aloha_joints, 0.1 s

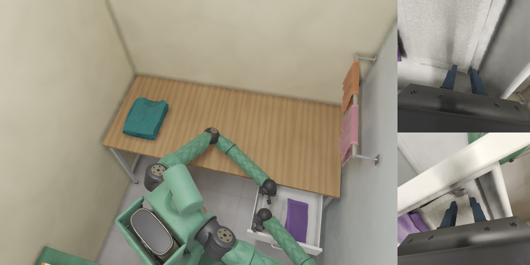R joints 57 67 -98 137 -126 76 -121, 407 -274 716, -5 0 -100, -29 96 1, 32. L joints 66 12 -96 102 59 -88 123, 599 -162 716, 8 7 -99, -51 86 2, 32. Torso joints 669. Base. Camera -102 -498 2698, 31 44 -84, 72 -69 -10
[1.150, 0.218, -1.681, 1.775, 1.038, -1.535, 2.142, 0.29, 0.993, 1.171, -1.715, 2.400, -2.198, 1.326, -2.112, 0.29, 0.669, 0.000, 0.000, 0.000]

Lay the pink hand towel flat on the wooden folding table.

[1.161, 0.216, -1.677, 1.782, 1.058, -1.554, 2.145, 0.29, 1.000, 1.179, -1.706, 2.411, -2.177, 1.320, -2.117, 0.29, 0.669, 0.000, 0.000, 0.000]
